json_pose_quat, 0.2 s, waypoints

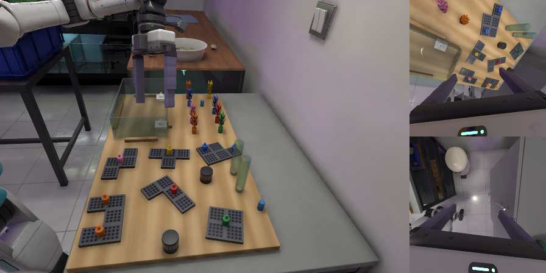R 460 -420 232, 0 0 -100, 0 -100 0, 128. L 382 345 182, 6 -40 -92, 73 -61 31, 128. Base. Camera 542 -206 486, -3 81 -59, 100 8 6
{"right": {"position": [0.460, -0.420, 0.232], "rotation": [0.000, -1.000, 0.000, 0.000], "gripper": 0.128}, "left": {"position": [0.382, 0.345, 0.182], "rotation": [0.197, 0.894, 0.398, -0.055], "gripper": 0.128}, "base": [0.000, 0.000, 0.000]}

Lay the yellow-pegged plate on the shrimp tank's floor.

{"right": {"position": [0.460, -0.420, 0.233]}, "left": {"position": [0.396, 0.327, 0.177], "rotation": [0.185, 0.891, 0.409, -0.070]}}
